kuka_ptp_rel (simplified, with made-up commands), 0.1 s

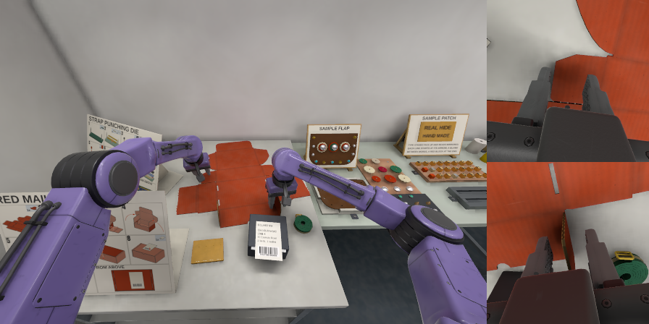R joints 72 36 103 90 -67 -113 82, 539 -144 40, 0 0 -100, 13 -99 0, 40. L joints 112 -3 10 56 -2 -42 33, 710 155 38, 34 -5 -94, 13 -99 10, 40. Torso joints 717. Base. Head -2 42. Camera 134 -3 619, 74 -3 -67, -4 -100 0

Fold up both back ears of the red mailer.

R: PTP_REL {A1 0.12, A2 -0.59, A3 0.03, A4 -1.08, A5 -0.06, A6 0.03, A7 -0.50}
L: PTP_REL {A1 -0.04, A2 0.00, A3 0.00, A4 -0.07, A5 0.01, A6 -0.03, A7 0.00}
